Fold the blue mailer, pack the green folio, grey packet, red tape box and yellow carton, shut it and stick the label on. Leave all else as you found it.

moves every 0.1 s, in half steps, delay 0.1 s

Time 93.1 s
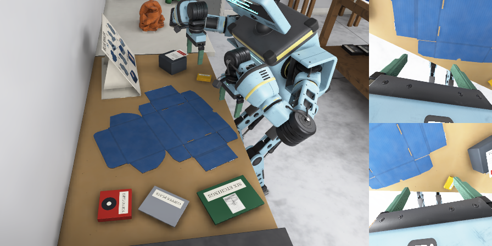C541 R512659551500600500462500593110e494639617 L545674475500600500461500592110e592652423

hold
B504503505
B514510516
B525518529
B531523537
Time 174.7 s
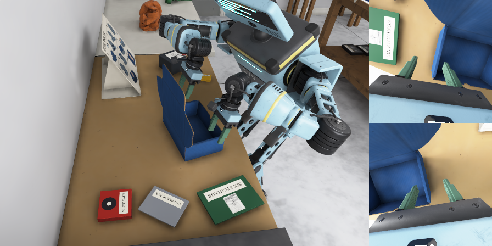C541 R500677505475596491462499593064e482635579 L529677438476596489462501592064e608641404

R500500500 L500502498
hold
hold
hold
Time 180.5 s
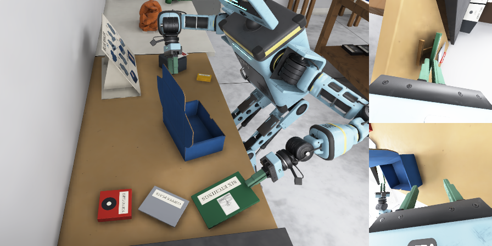C541 R488674538507584446468553579064e484652640 L554695397418544462460410481008e671661446

L500468500e502500502
L500480500e500498500
L500492500e500498500
Le500498500
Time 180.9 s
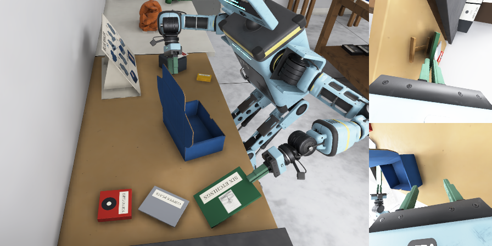C541 R488674538507584446468553579064e484652640 L554689397419544462460410481007e671660446

hold
hold
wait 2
L500498500
hold
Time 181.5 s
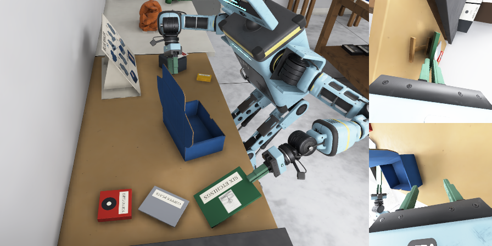C541 R488674538507584446468553579064e484652640 L554689397418544462460410481007e671660446

hold
hold
L485468490506500485500
L467438482514500468500
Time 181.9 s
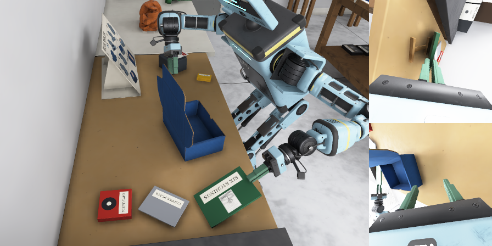C541 R488674538507584446468553579064e484652640 L554688397419545462459411481007e671660446

L453430480523500457500
L447432477524500453500
L440438473524500451500
L436444472524500451500
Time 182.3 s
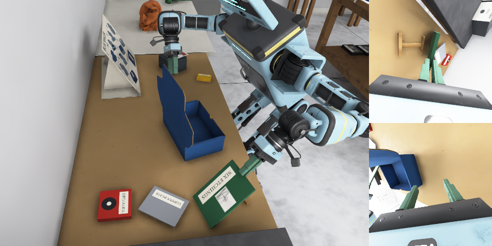C541 R488674538507584446468553579064e484652640 L543674392439574472433433469007e654650433

L436456472522500455500e342446460
L440466471519500459500e348440479
L446476473515500464500e360450496
L453484476514500468500e368458509
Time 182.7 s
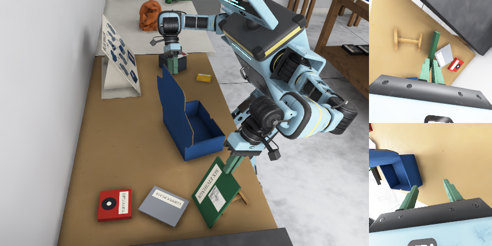C541 R488674538507584446468553579064e484652640 L530664386467593485416464461007e621639424

L470496486510500481500
L487506494503500494514
L499512494500500500504
L501512494
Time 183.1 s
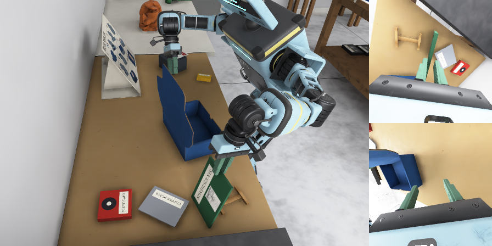C541 R487674538507584446468553579064e484652640 L525663384478597490412476459021e602633425

L499510496
L498510498
hold
L500504500500500500489
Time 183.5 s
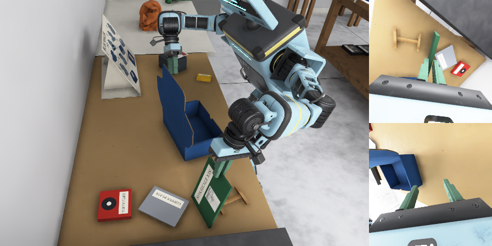C541 R487674538507584446468553579064e484652640 L525666383478597490412476459011e602634425

hold
hold
hold
L511454509500514500500
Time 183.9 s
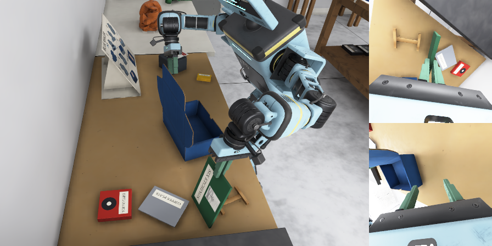C541 R488674538507584446468553579064e484652640 L525666383478597490412475459007e602634425

L523410523500532502500
L528396547501548504500
L529414569501558504500
L524440592501562504500
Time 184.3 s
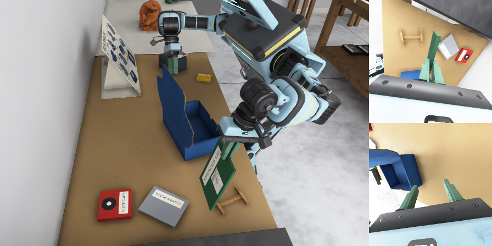C541 R488674538507584446468553578064e484652640 L529649391475597497405474483007e604630426

L520462606502562504500e540498499
L509476614503562506500
L495482616503564506500
L477492616502564504500
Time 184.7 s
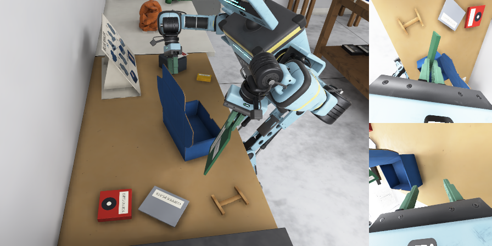C541 R488674538507584446468553578064e484652640 L533641413473596510408471527007e612629425

L462496614502564504500
L454498611502564504500e454490506
L451498607502562504500e445486509
L451500607502562504500e437488512
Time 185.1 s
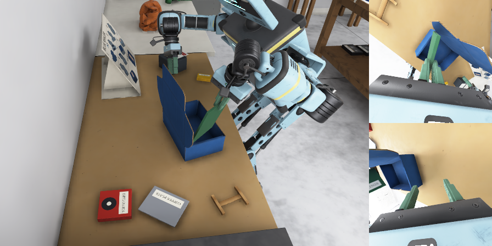C541 R487674538507584446468553579064e484652640 L525640437478595523431469565007e606629426

L451500607503560506500e438486516
L447500608502546504500
L445498608502528502500
L444498612500514502500
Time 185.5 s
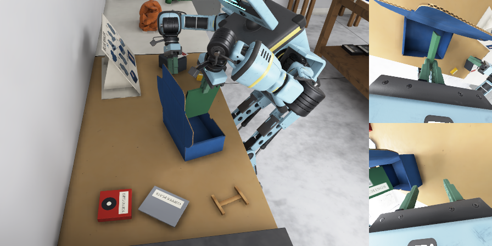C541 R488674538507584446468553579064e484652640 L514640460486594531461466586007e592626429

L447498606500504502500e441482530
L468498567
hold
L500500498
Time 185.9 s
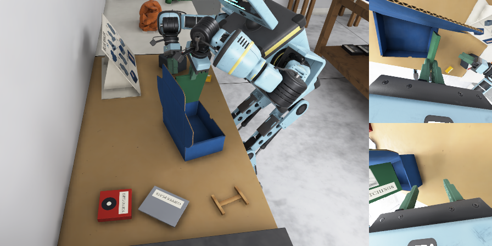C541 R487674538507584446468553579064e484652640 L506640478487594531465466587007e579622435

hold
hold
hold
L498526502
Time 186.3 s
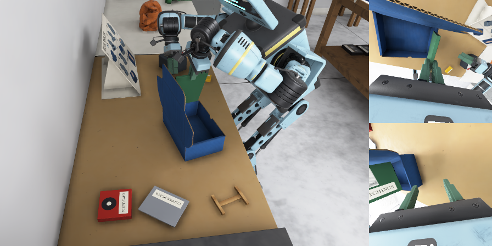C541 R487674538507584446468553579064e484652640 L506640478487594531465466587007e579622435

L495552507
L493566509
L493566509
L494572513e503528492
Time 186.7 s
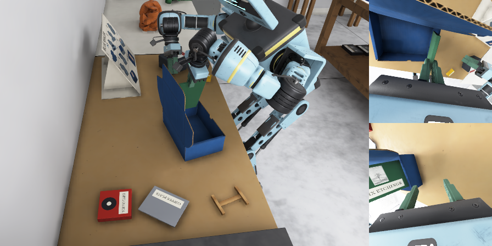C541 R487674538507584446468553579064e484652640 L505651479487594531464466587007e579627434

L492576517e501524494
L494556515
L495530511500500500523
L501512504
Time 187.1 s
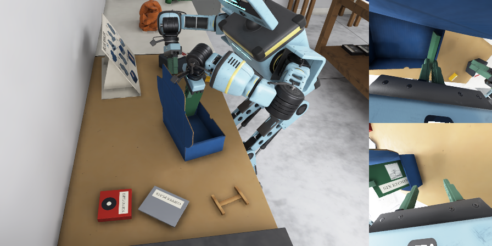C541 R487674538507584446468553579064e484652640 L503665482487594531465466587008e579632432

L504508499500500500537
L507510489
L509516479500500500530
L511524472
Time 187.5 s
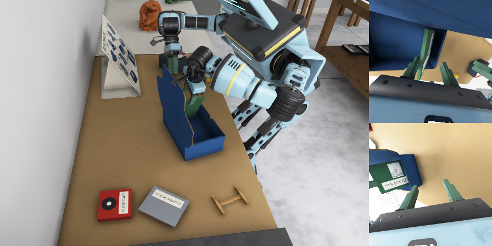C541 R487674538507584446468553579064e484652640 L504667481487594531465466587059e580633432

L512532470500500500530
L512542470
L513548472500500500522
L511556476
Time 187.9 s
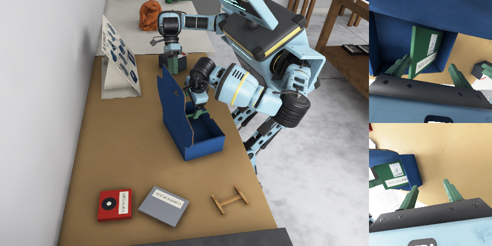C541 R488674538507584446468553579064e484652640 L507675475487594532465466587103e585637429

L509562479
L509572479498500498500e519524491
L509578479e515522494
L506572485496500499500
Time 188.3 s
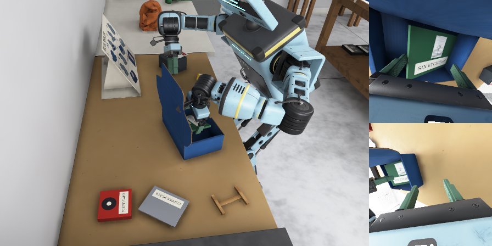C541 R488674538507584446468553579064e484653640 L509689470487594531464467587110e589643427

L503562492496500499500
L501548496
L500530498498498498500
L503520494487498496500
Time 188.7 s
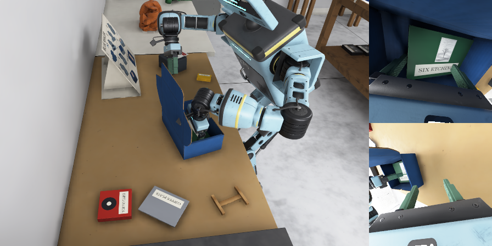C541 R487674538507584446468553579064e484652640 L510701468488595529464469588110e590648427

L505518489479500491500
L506518485474500489500
L506518485476500489500
L505512489485500494500
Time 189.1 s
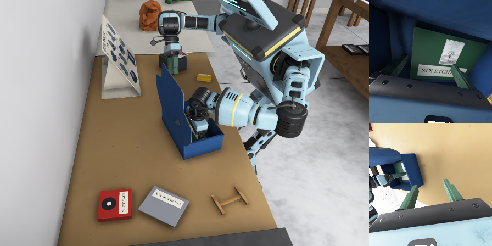C541 R487674538507584446468553579064e484652640 L511705466494599514462485591110e587647428

hold
hold
L500502500500500500500
hold
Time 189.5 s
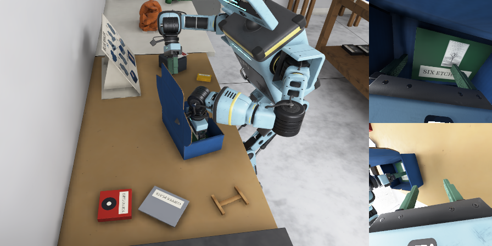C541 R488674538507584446468553579064e484652640 L511706465496599510462489592110e585647428

R501498508502500502500 L500498500
R505490552519500508500 L500476500e502484500
R509480598536500515500 L500450500e504474499
R512472623545500518500e507466523 L500420500494500503500e502464502
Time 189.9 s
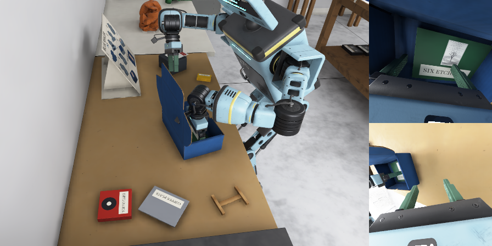C541 R488672545504589454466544583064e485650642 L511703464496599509462490592110e585646428

R514472627547500520500e513444539 L502406500489500505500e504460503
R512472627549498520500e518432542 L514404498487500508500e516458500
R509470620545500518500e521438540 L534412498487500508500e533460494
R508482576530500510500e513466523 L564440500487500508500
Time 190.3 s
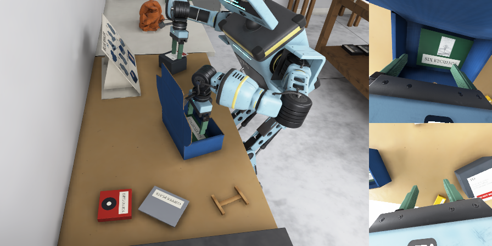C541 R491667571490599486462509592064e488639650 L513683464491600502462495592110e587637429

R502492528e505486509 L579466502487498508500
R501500504 L557488501
R500500500502500500500
hold
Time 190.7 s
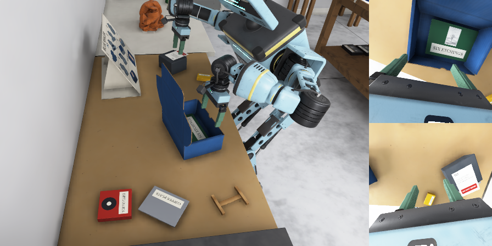C541 R492665578487599494462500592064e489634654 L526677464486599495462500592110e598634426

hold
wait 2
L500500500
R500500498
hold
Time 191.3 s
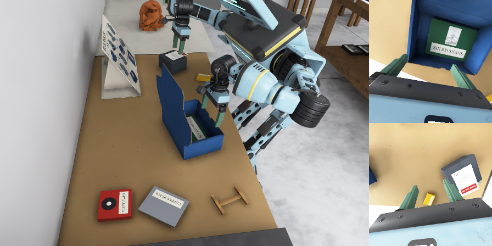C541 R492665578487599495462500592064e489634653 L526677464487599495462500592110e598634426

hold
hold
B500501500
B502504500
B503508500
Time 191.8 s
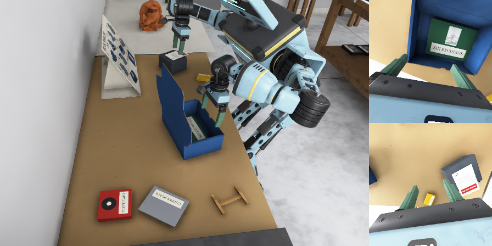C541 R492665577487599495462500592064e489634653 L526677464487599495462500592110e598634426

B505511500
B506515500
B508519500
B510523500
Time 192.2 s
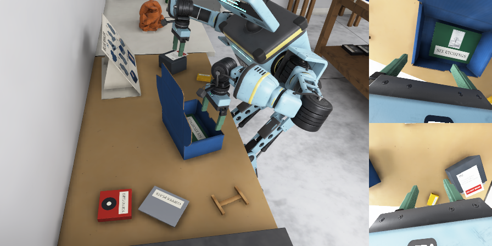C541 R492665572487599495462500592064e489634648 L526677459487599495462500592110e598634421

B511526500
B512528500
B513531500
B514533500
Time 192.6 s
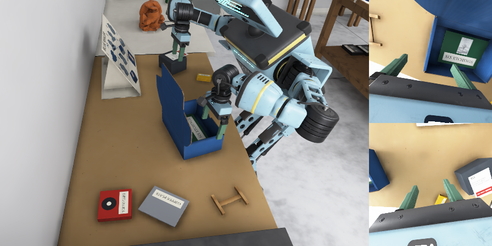C541 R492665559487599495462500592064e489634636 L525677446487599495462500592110e598634409

B515535500
B515537500
B516538500
B516539500
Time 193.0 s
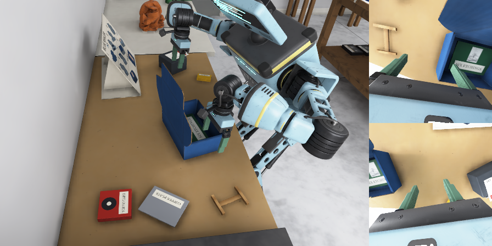C541 R492665543487599495462500592064e489634620 L525677429487599495462500592110e598634393

B516539500
B516539500
B516538500
B516537500
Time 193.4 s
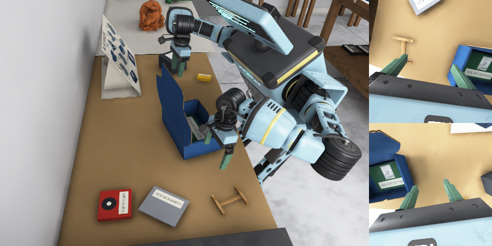C541 R492665524487599495462500592064e489634602 L525677411487599495462500592110e598634375

B516536500
B515535500
B514533499
B513530499
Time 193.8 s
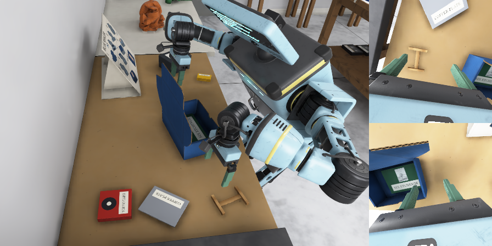C541 R492665508487599495462500592064e489634585 L525677394487599495462500592110e598634358

B511527500
R500500502 B510525501
B509522500
B508518500
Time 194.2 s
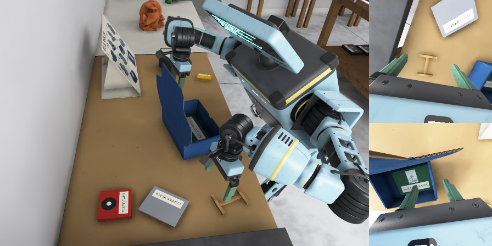C541 R492665495487599495462500592064e489634572 L525677382487599495462500592110e598634345

B506514500
B504510500
B502506500
hold
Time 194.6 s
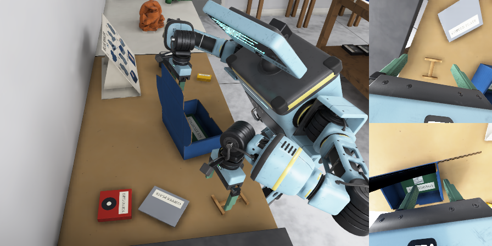C541 R492665489487599495462500592064e489634565 L525677376487599495462500592110e598634338

hold
hold
R491514539489500495500 L461514507499524496500
R484528577477500491500 L419528512501548492500
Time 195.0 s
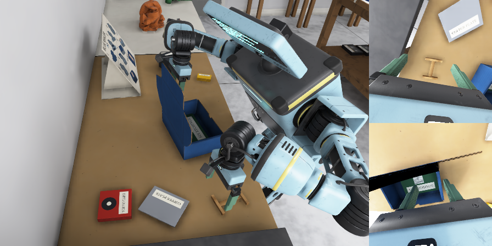C541 R492665490488599494461501592064e489634565 L525677376487599495463500593110e598634337

R479536600472500487500 L400534519499558490500
R480536597472500487500 L402532519499558492500
R482532593472500487500 L405534514499558492500e407506542
R482530593472500487500 L403534513499558492500
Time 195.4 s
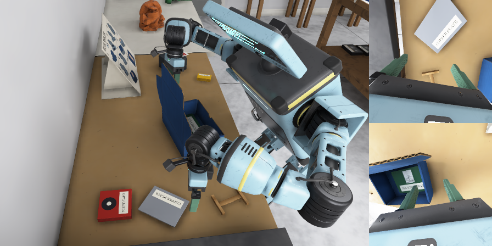C541 R488672510496596474463523590064e505644591 L504684380493600499505501600110e579636343

R482528597472500487500 L401534515499558492500
R486522599472500487500 L409534516499554492500
R500498595472500487500 L445520509499534496500
R513476585474500489500e587498535 L480506503
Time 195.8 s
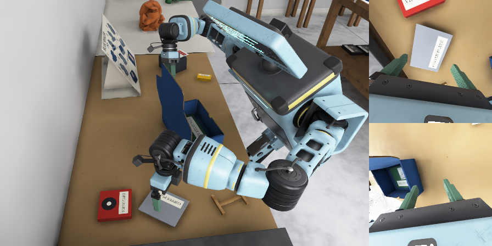C541 R484677531504589454466544583064e530645610 L485691383500600500543500590110e560639355

R515476551485500494500
R506490517 L500500498500500500500
hold
hold
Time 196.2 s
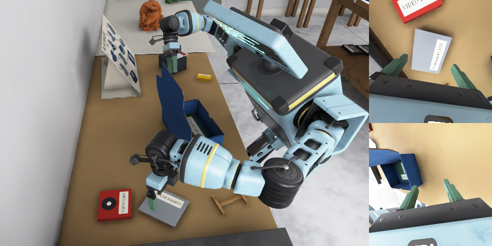C541 R487674540507584446467553578064e543645615 L484691383500600500545500589110e558640357

R500500500500500500500
hold
L501518496508500497500
L504548487523498489500
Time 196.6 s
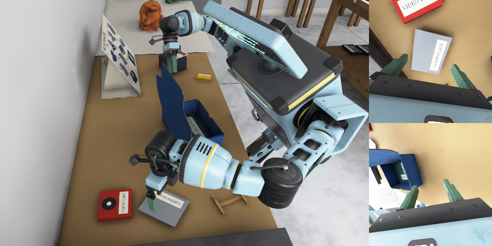C541 R487674540507584446467553578064e542645614 L484691383500600501545499589110e557640357

L506562485526496487500
L503554494e498526500
L503534506
L506514513498500502500
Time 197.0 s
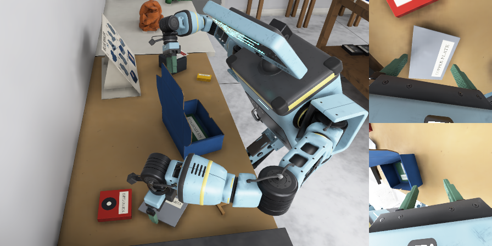C541 R486674540507584446468553578064e542645614 L485703381507599514543484589110e557647357

L508508513491500505500
L505508507481500509500
L501510504481500509500
L498508500487500506500
